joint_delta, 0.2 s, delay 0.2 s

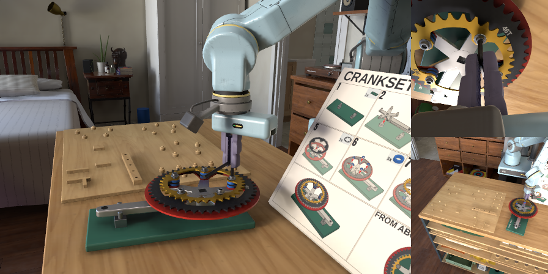R joints -51 55 -50 95 33 65 108, 575 192 943, -1 0 -100, -59 81 1, 4. Torso joints 580. Base. Camera 822 714 1156, -34 -89 -29, -93 35 1

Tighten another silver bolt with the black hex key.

R458555398505568578819496
